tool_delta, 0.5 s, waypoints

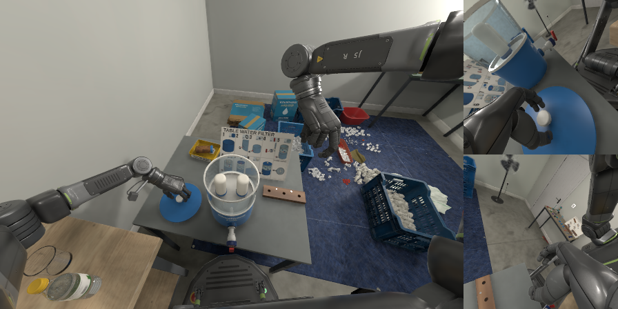R 238 317 311, 5 99 -9, 47 -10 -88, 52, tips 14 13 125, 24 80 125, 6 80 125, -10 40 66, -21 39 59. L -236 654 310, 0 100 0, -99 0 11, 47, tips 15 -15 125, 24 -77 125, 6 -78 125, -10 -40 66, -22 -39 60. Base. Head -4 46. Camera 698, 0 76 66, 100 0 0

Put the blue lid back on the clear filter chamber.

R500500500t499500500i500501500m500500500r500500500l500500500 L500500500500500500489t500494500i500505500m501505500r500500500l500500500
